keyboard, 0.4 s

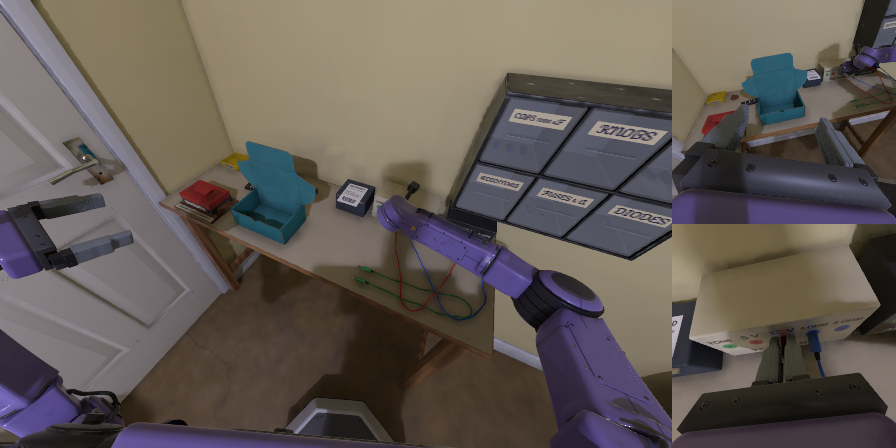R 222 539 555, 34 67 66, 89 -1 -45, 10. L -409 290 287, 54 32 77, 73 28 -63, 94. Base. Camera 1388, 0 72 69, 100 0 0

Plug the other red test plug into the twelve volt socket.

R> a6 r1 s12 x10
